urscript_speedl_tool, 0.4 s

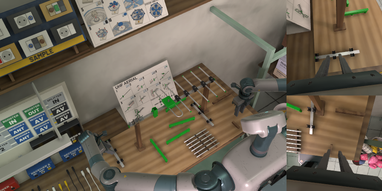R 506 1543 1113, 0 100 0, 85 0 53, 34. L -305 1600 909, 36 91 22, 52 0 -85, 37. Base. Camera 1666, -5 77 64, 100 6 0

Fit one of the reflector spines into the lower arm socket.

speedl(in_tool([0.000, 0.000, 0.000, -0.01, 0.00, 0.00]), a=5) # right
rq_move(187) # right
speedl(in_tool([-0.022, 0.000, 0.045, 0.00, 0.00, 0.00]), a=5) # left
rq_move(181) # left
set_base([0.000, 0.000, 0.000])
